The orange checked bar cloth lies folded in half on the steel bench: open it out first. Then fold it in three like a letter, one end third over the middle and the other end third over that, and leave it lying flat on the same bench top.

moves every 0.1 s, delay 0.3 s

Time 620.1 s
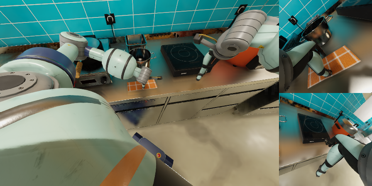C556 R568576332500600500557500582096t515488623i521606624m504606625r487607622e610520250 L503629359500600505516505401039t515490624i515416626m506456575r490460566e428555344

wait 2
L499502498t501499501i500501500
L499502497t501498500i500502500
L499502496t501493500i500507500m500500498r500500498
L499502495t501498500i500502500m500500499r500500499
L499502496t500496500i500503500m500500501r500500501
L499502496t500498500i500503500m500500501r500500501
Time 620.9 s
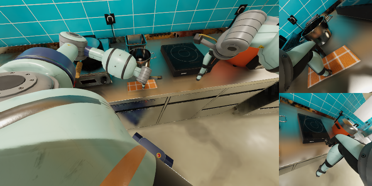C556 R568576332500600500557500582096t515488623i521606624m504606625r487607622e610520250 L503629358500600504516504401037t515489624i515417626m506456574r490460566e428555344

L499502496t500494500i500508499m500500498r500500499
L499502495t500499500i500502500m501500500r500500501
L499502495501500500500t500497500i500503500m500500501r500500501
L499502496t500497500i500503500r500500501
L499502496501501501500t500497500i500505500
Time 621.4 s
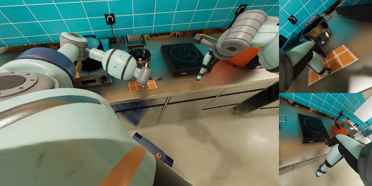C556 R568576332500600500557500582096t515488623i521606624m504606625r487607622e610520250 L503629357500600505516505401027t515483624i515426625m506456573r490460565e428556344

L499502496t500497500
L499502497501500500500t500501500i500501500
Lt500496500i500505499m500500499r500500499
Lt501492499i501509498m500500497r500500497
Lt501490499i501511498
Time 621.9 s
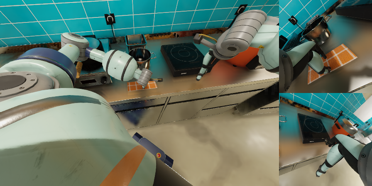C556 R568576332500600500557500582096t515488623i521606624m504606625r487607622e610520250 L503629356500600506515506401021t515479624i515429625m506457574r490460566e429556344

Lt501491498i501508498m500500497r500500497
Lt500506502i499492502m500500502r500500502
L499500499t499510502
Lt499512503
L498501501501500501500t500514501i500494500m500500501
